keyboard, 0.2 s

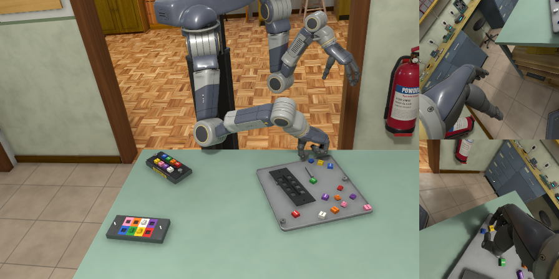R 248 742 953, -1 100 0, 94 1 33, 10, tips 18 29 106, 18 65 108, 6 43 74, -10 40 66, -22 39 60. L 420 637 1274, 0 100 0, -73 0 69, 96, tips 15 12 123, 21 -106 124, 4 -106 125, -13 -107 122, -28 -104 102. Base. Camera 775, -7 55 83, 99 12 0

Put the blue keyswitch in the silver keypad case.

R> d2 f5 q1
